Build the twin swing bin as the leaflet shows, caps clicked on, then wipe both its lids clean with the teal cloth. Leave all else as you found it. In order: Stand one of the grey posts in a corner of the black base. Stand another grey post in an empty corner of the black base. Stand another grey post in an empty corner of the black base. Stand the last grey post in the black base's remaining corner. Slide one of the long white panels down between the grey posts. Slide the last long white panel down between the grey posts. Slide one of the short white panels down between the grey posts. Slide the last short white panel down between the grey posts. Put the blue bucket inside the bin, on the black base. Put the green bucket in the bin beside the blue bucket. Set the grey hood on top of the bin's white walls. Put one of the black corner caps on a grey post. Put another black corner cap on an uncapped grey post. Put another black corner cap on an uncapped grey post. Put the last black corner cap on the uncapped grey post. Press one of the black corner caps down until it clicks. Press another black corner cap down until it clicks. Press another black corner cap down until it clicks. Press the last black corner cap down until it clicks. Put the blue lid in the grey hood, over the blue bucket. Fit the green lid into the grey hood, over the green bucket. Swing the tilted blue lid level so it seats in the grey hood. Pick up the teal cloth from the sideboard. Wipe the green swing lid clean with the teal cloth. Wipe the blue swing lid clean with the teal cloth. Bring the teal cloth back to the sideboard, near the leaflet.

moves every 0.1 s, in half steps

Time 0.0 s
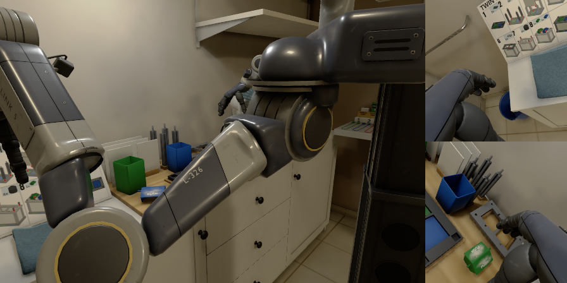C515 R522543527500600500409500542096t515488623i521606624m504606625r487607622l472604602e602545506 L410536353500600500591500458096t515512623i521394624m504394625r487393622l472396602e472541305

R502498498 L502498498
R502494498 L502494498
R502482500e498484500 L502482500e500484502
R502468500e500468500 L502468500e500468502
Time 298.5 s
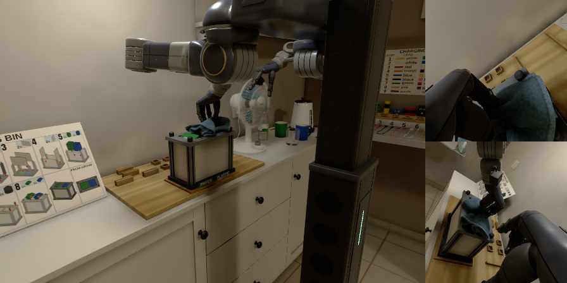C515 R552520536472595486415469457063t515493625i515600625m506544574r490540566l479539560e643512517 L499548505500600501570500429007t515470625i521448626m504448626r487452622l472451610e450486446

L528508466
L507508488
L487508509
L470508524
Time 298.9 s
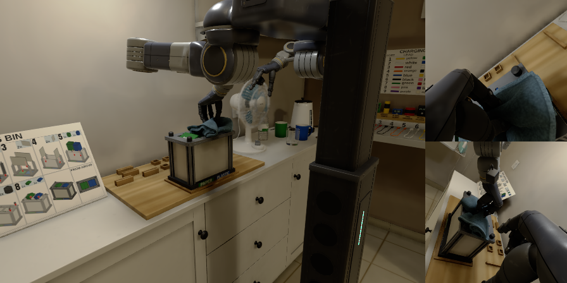C515 R553520535472595486415469457063t515493625i515600625m506544574r490540566l479539560e643513517 L499548505500600500570500429007t515470625i521448626m504449626r487452622l472451610e450486447

L462506533
L462506533e493496490
L472506524e496496494
L492506501
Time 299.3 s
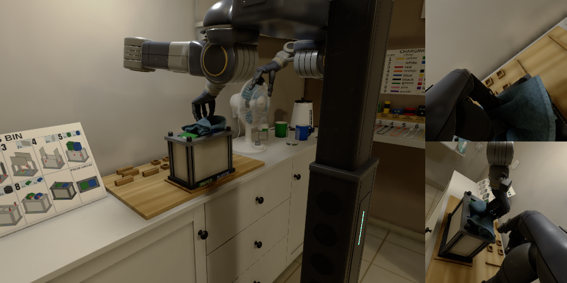C515 R553520535472595486415469457063t515493625i515600625m506544574r490540566l479539560e643512517 L493548511501600500570499429007t515470625i521448626m504448626r487452622l472451610e449485445

L513506479
L528506464
L537508457
L535508460e511500513
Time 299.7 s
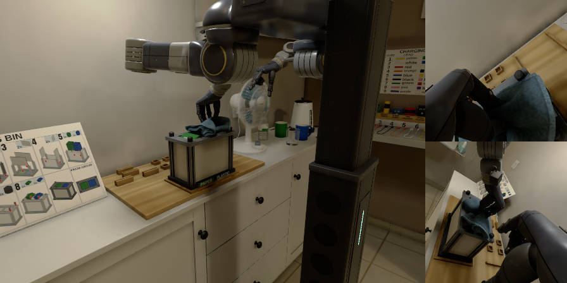C515 R552520536472595486415469457063t515493625i515600625m506544574r490540566l479539560e643512517 L498548506500600501570500429007t515470625i521448626m504448626r487452622l472451610e450486446

L528506466
L507508488
L487508509
L470508524
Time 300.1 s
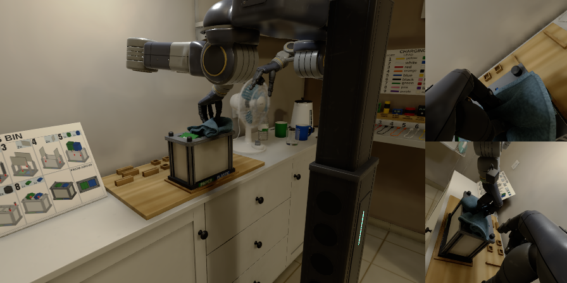C515 R553520535472595486415469457063t515493625i515600625m506544574r490540566l479539560e643513517 L499548505500600500570500429007t515470625i521448626m504448626r487452622l472451610e450486447

L462506533
L462506533e493498490
L470506524
L483506511
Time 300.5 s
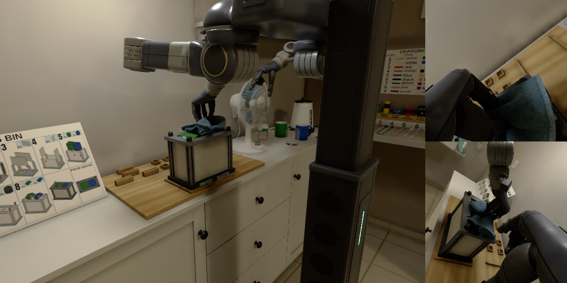C515 R553520535472595486415469457063t515493625i515600625m506544574r490540566l479539560e643513517 L492548511501600500570499429007t515470625i521448626m504448626r487452622l472451610e449486445

L492506503
hold
hold
hold
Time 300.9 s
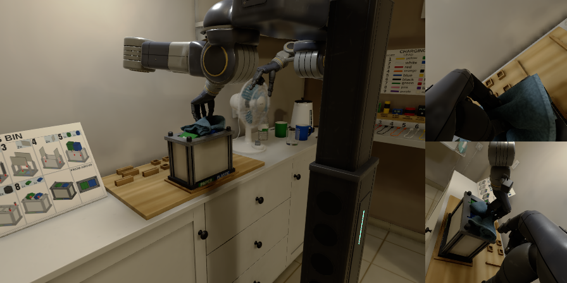C515 R553520535472595486415469457063t515493625i515600625m506544574r490540566l479539560e643513517 L492548512500600500570500429007t515470625i521448626m504448626r487452622l472451610e449486445

L498486496
L498462496
L498436496
L497418492e499458490
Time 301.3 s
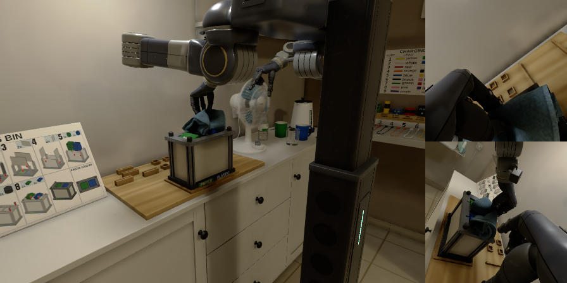C515 R552520536472595486415469457063t515493625i515600625m506544574r490540566l479539560e643513517 L492540512500600500570500429007t515470625i521448626m504448626r487452623l472451610e449483444

L489414481e492452476
L476422466e483458459
L456448445e470478436
L439476428e460492412
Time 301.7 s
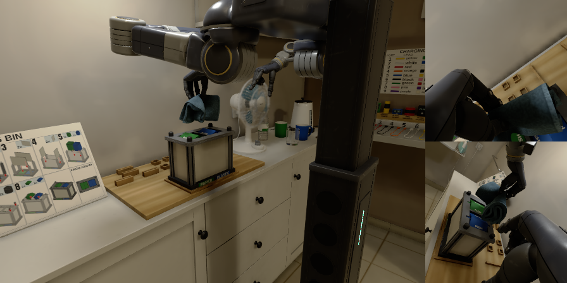C515 R553520536472595486415469457063t515493625i515600625m506544574r490540566l479539560e643512517 L485524503500600500570500429007t515470625i521448626m504448626r487452623l472451610e445474434

L431496420e459504398
L430504418e463512388
L432506418e472518384
L434506418e482520377
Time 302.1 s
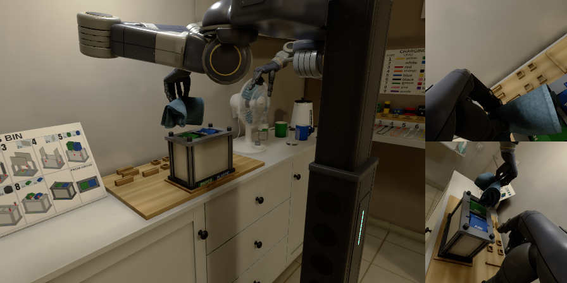C515 R552520535472595486415469457063t515493625i515600625m506544574r490540566l479539560e643512517 L471525488500600500570500429007t515470625i521448626m504448626r487452623l472451610e437476410

L434506416e494526372
L432506418e505530369
L431512420e518536371
L431516420e532536376
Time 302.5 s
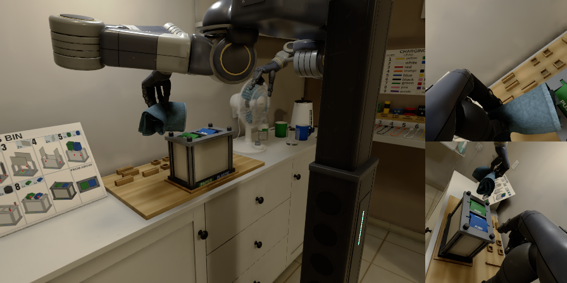C515 R552520535472595486415469457063t515493625i515600625m506544574r490540566l479539560e643512517 L455527468500600500570500429007t515470625i521448626m504448626r487452623l472451610e438483381

L431522422e542542381
L431528424e551546392
L431534428e558544404
L431540430e561540416
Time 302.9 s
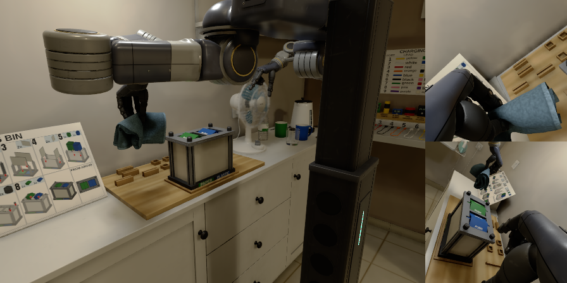C515 R552520535472595486415469457063t515493625i515600625m506544574r490540566l479539560e643513517 L439534452501600500570500429007t515470625i521448626m504448626r487452623l472451610e449492357

L431544432
L433546432
L434548434
L434544434e546528465
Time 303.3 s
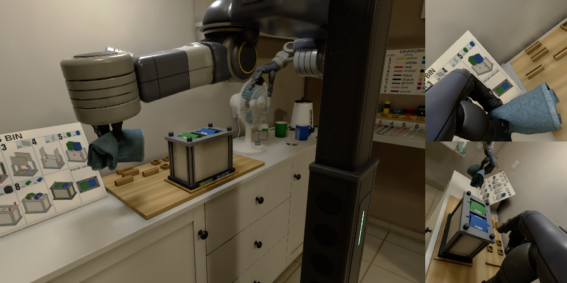C515 R552520535472595486415469457063t515493625i515600625m506544574r490540566l479539560e643512517 L424545438501600500570500429007t515470625i521448626m504448626r487452623l472451610e462502344

L434546434e540522471
L434546434e535522478
L434546434e527524486
L434546434e520524493
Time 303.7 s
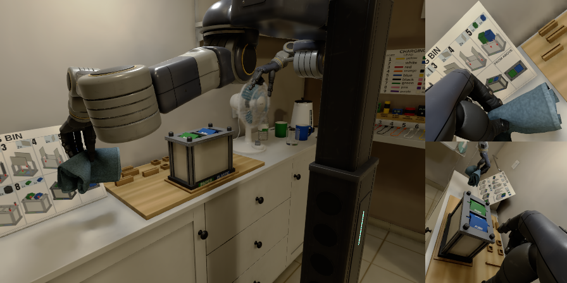C515 R552520535472595486415469457063t515493625i515600625m506544574r490540566l479539560e643512517 L409555423501600500570500429007t515470625i521448626m504448626r487452623l472451610e470507339

L434546434e514524497
L436546436e510528501
L440552442e503528508
L449558449e499528510
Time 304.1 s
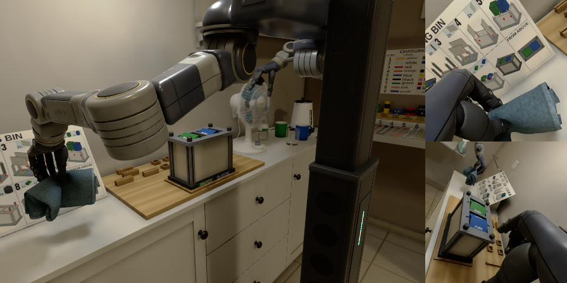C515 R552520535472595486415469457063t515493625i515600625m506544574r490540566l479539560e643512517 L395567410501600500570500429007t515470625i521448626m504448626r487452623l472451610e472513340

L463566462e501534512
L476572474e503538514
L489574487e503536516
L498574494e503536516
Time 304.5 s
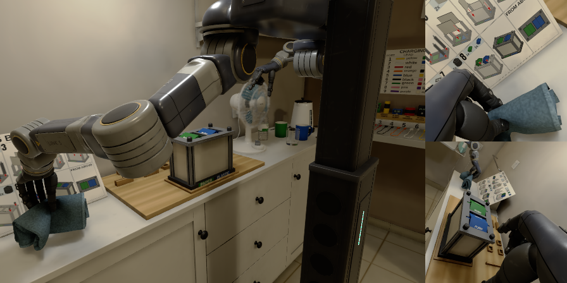C515 R552520535472595486415469457063t515493625i515600625m506544574r490540566l479539560e643512517 L391581405501600500570500429007t515470625i521448626m504448626r487452623l472451610e472520343

L500572498e503534516
L502568500
L502552500
L502540500
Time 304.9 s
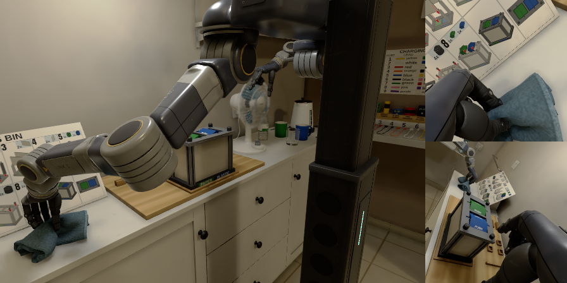C515 R552520535472595486415469457063t515493625i515600625m506544574r490540566l479539560e643512517 L390596405501600500570500429007t515470625i521448626m504448626r487452622l472451610e472528347

L502530498
L502524498
L502514500
hold
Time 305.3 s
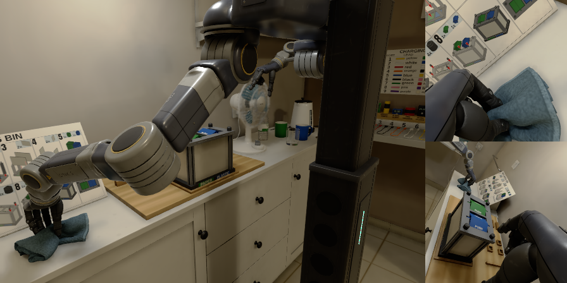C515 R553520535472595486415469457063t515493625i515600625m506544574r490540566l479539560e643512517 L391600405500600500570500429007t515470625i521448626m504448626r487452622l472451610e473530349

L502506498
hold
Lt505454477i497527486
Lt503465486i498516493m500505496r499494500l499494501
Lt501491496i500493500m499489498r499483501l497482501
L500506498t500511499i501480500m499474501r500474500l498474500
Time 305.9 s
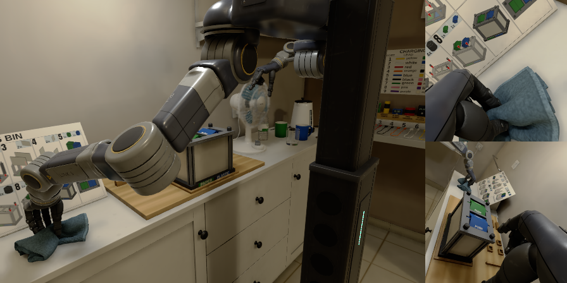C515 R553520535472595486415469457063t515493625i515600625m506544574r490540566l479539560e643512517 L391600405500600500570500429008t514470625i519447626m504447626r487449622l472448610e473530349

Lt501515500i503478499m500478500l501480499
Lt501517500i502478497m501481499r502490499l502489499
Lt500509500i501484497m501489498r501494499l502494499
Lt500501500i501490498
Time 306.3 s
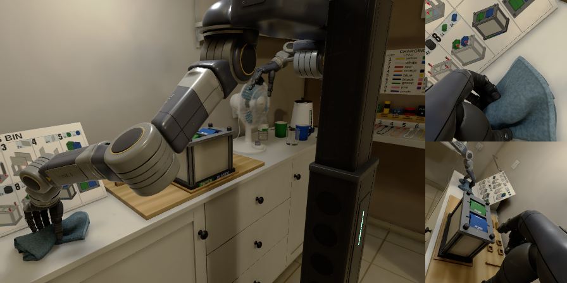C515 R552520535472595486415469457063t515493625i515600625m506544574r490540566l479539560e643512517 L390601405500600500570500429049t515485624i522421624m504421624r488426622l472424610e473531349

Li500497500
Lt500494500i499501502m500497501
Lt501484497i499508501m500502500
Lt502473494i499515500m500507500
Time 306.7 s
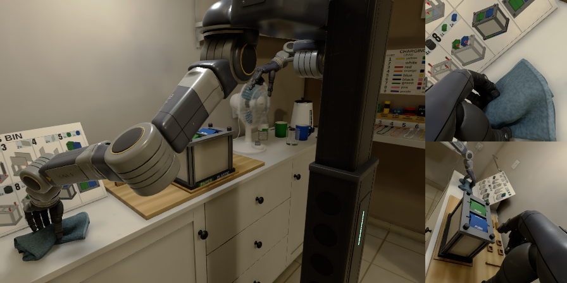C515 R552520535472595486415469457063t515493625i515600625m506544574r490540566l479539560e643512517 L390601405500600500570500429049t515481624i521418625m505417625r488423622l472422609e473531349

L502496500t503468490i499519498m500510499
L502486498t501480494i500513498m500508499r500503500l500502500
L502474498t500495499i500507499m500506500r500506500l500506500
L500466500t499503502i500504499r500507500l500507500e497480488
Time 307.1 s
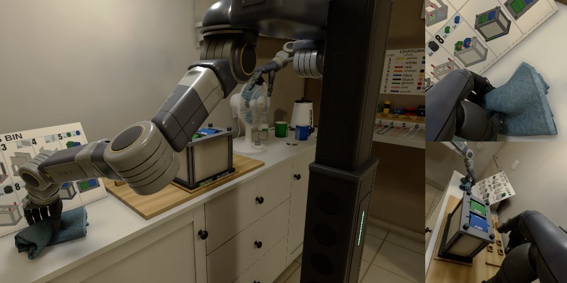C515 R552520535472595486415469457063t515493625i515600625m506544574r490540566l479539560e643512517 L390598405500600500570500429013t517457619i521430624m505427624r488426622l472424609e473529348

L502460500t499506503i500503500r500506500l500506500e495474486
L502442500t499506502i500502500m500501500l500504500
L502426498t499505502i500500501r500503500
L500416498t499504501
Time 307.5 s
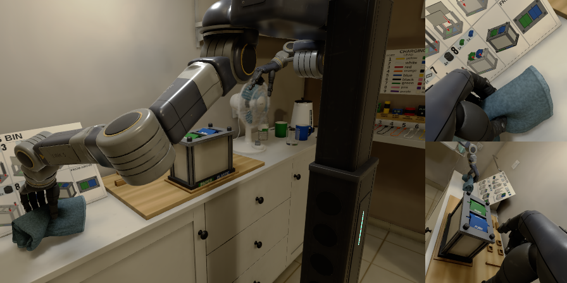C515 R552520535472595486415469457063t515493625i515600625m506544574r490540566l479539560e643512517 L391586405500600500570500429020t516465622i521431625m505429624r488432622l472430609e472523344

L500414500t499503501i500499500e493454482
L502432500r500501500l500501500
L502454500t500502501m499499501
L502478500
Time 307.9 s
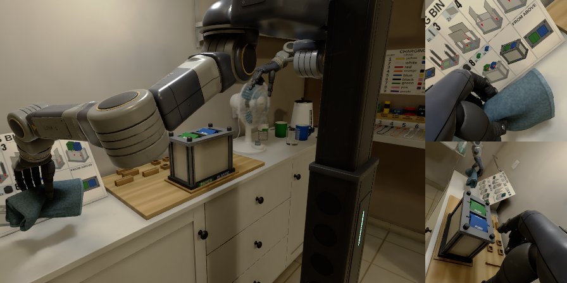C515 R552520535472595486415469457063t515493625i515600625m506544574r490540566l479539560e643512517 L390572405500600500570500429024t515468623i521430625m505429624r488433622l472431609e471516342

hold
Lt500501500
hold
hold
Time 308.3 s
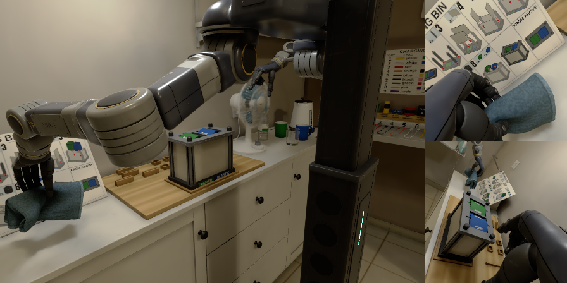C515 R552520535472595486415469457063t515493625i515600625m506544574r490540566l479539560e643512517 L390571405500600500570500429026t515470624i521429625m504428625r488433622l472431609e471515342

hold
hold
Lt500510501i500497501m500498500r500492500l500492500
Lt500512501i500494501m500496500r500490500l500490500
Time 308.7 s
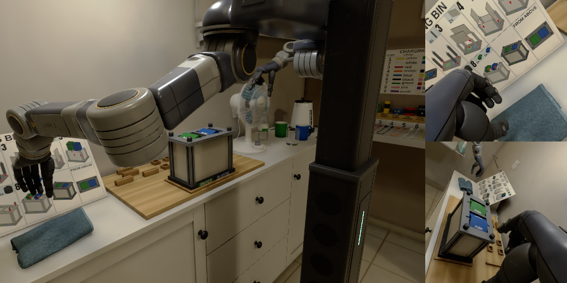C515 R552520535472595486415469457063t515493625i515600625m506544574r490540566l479539560e643512517 L390571405500600500570500429028t515472624i521429625m504428625r488432622l472430609e471515342

Lt500511500i500495500
hold
hold
hold
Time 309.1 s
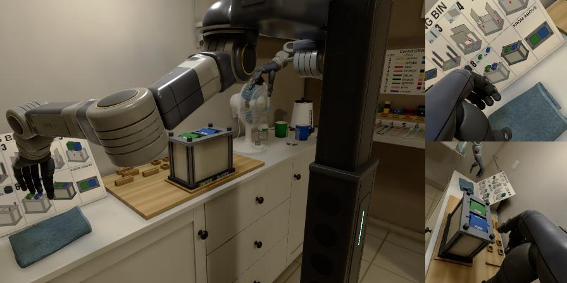C515 R552520535472595486415469457063t515493625i515600625m506544574r490540566l479539560e643512517 L390571405500600500570500429043t515482624i521424625m504424625r488423622l472421609e471515342

hold
hold
hold
hold
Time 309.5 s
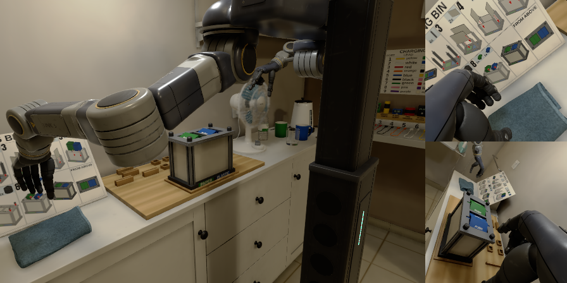C515 R552520535472595486415469457063t515493625i515600625m506544574r490540566l479539560e643512517 L390571405500600500570500429043t515483624i521424625m504424625r488423622l472421609e471515342

hold
hold
hold
hold
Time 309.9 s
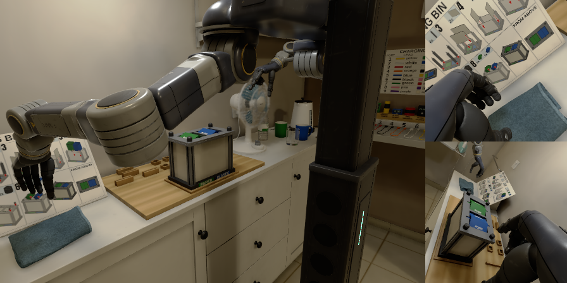C515 R552520535472595486415469457063t515493625i515600625m506544574r490540566l479539560e643512517 L390571405500600500570500429043t515483624i521424625m504424625r488423622l472421609e471515342

done
